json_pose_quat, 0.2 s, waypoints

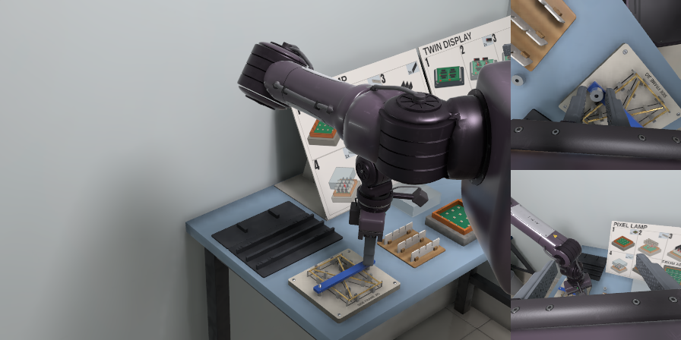R 429 -11 463, 49 79 -37, 85 -53 -2, 110. L 432 191 44, 0 0 -100, -97 24 0, 26. Base. Camera -803 468 991, 86 -3 -51, -4 -100 0
{"right": {"position": [0.429, -0.011, 0.463], "rotation": [0.278, -0.726, -0.397, -0.488], "gripper": 0.110}, "left": {"position": [0.432, 0.191, 0.044], "rotation": [0.001, -0.617, 0.787, 0.002], "gripper": 0.026}, "base": [0.000, 0.000, 0.000]}

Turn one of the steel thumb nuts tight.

{"left": {"position": [0.432, 0.192, 0.044], "rotation": [0.001, -0.784, 0.621, 0.002]}}
